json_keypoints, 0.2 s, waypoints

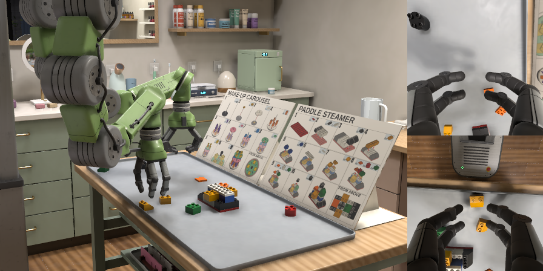R 309 15 880, 1 -1 -100, -9 100 -1, 42, tips 18 -29 146, 18 29 146, -18 29 147, -18 -29 146. L 535 274 901, 0 -1 -100, 96 -27 0, 33, tips 18 24 131, 18 -24 131, -18 -24 131, -18 25 130. Base. Camera -249 -1289 1348, 47 85 -21, 87 -49 0
{"right": {"points": [308.4, 15.9, 1000.0, 311.7, -16.6, 880.4, 306.3, 45.6, 879.7], "thumb": [18.4, -29.1, 146.2], "index": [18.4, 29.3, 146.1], "middle": [-18.4, 29.0, 146.6], "ring": [-18.4, -29.1, 146.4]}, "left": {"points": [535.1, 275.9, 1021.3, 560.2, 267.3, 901.4, 509.6, 281.4, 901.2], "thumb": [18.5, 24.2, 130.8], "index": [18.4, -24.3, 130.5], "middle": [-18.4, -24.3, 130.6], "ring": [-18.4, 24.6, 130.3]}, "base": [0.0, 0.0, 0.000]}

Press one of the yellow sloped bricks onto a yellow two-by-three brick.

{"right": {"points": [307.3, 20.2, 988.7, 310.0, -11.3, 868.8, 303.6, 50.7, 868.5], "thumb": [18.4, -29.7, 146.1], "index": [18.4, 29.8, 146.0], "middle": [-18.4, 28.4, 146.2], "ring": [-18.4, -28.8, 146.8]}, "left": {"points": [538.6, 298.7, 1019.3, 563.4, 290.4, 899.3, 513.2, 305.4, 899.3], "thumb": [18.4, 24.2, 130.8], "index": [18.4, -24.1, 130.4], "middle": [-18.4, -24.4, 130.5], "ring": [-18.4, 24.5, 130.1]}}
